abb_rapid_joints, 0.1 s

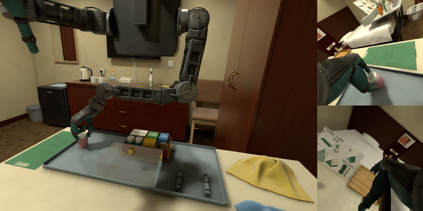R joints 90 33 -83 94 -122 79 -118, 629 -92 1212, 0 0 -100, 100 0 0, 96, tips 15 -12 123, 21 106 124, 4 106 125, -13 107 122. L joints 15 0 -70 91 -3 -62 28, 324 -196 863, 2 -1 -100, -70 72 -2, 17, tips 15 -24 125, 15 -70 126, 7 -43 74, -10 -40 66. Torso joints 489. Camera 862 239 1204, -94 -18 -30, -20 98 4
T_ROB_R: MoveAbsJ [89.9,32.7,-83.1,93.9,-122.1,78.8,-117.6], vmax, fine, tool0;
T_ROB_R: g_MoveTo 96.0;
T_ROB_R: Set_thumb [14.9,-12.0,123.1];
T_ROB_R: Set_index [21.1,105.6,124.2];
T_ROB_R: Set_middle [3.9,106.3,125.3];
T_ROB_R: Set_ring [-12.6,106.7,121.6];
T_ROB_L: MoveAbsJ [15.3,0.4,-70.0,90.8,-2.9,-61.5,28.5], vmax, fine, tool0;
T_ROB_L: g_MoveTo 17.5;
T_ROB_L: Set_thumb [15.1,-24.0,124.6];
T_ROB_L: Set_index [14.8,-69.7,125.8];
T_ROB_L: Set_middle [6.6,-43.2,74.2];
T_ROB_L: Set_ring [-9.7,-39.9,65.6];
Set_torso [488.9];

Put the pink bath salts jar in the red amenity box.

T_ROB_L: g_MoveTo 2.4;
T_ROB_L: Set_thumb [15.1,-30.0,122.6];
T_ROB_L: Set_index [15.8,-62.7,123.8];
T_ROB_L: Set_middle [6.6,-43.2,73.6];
T_ROB_L: Set_ring [-9.7,-39.9,65.4];
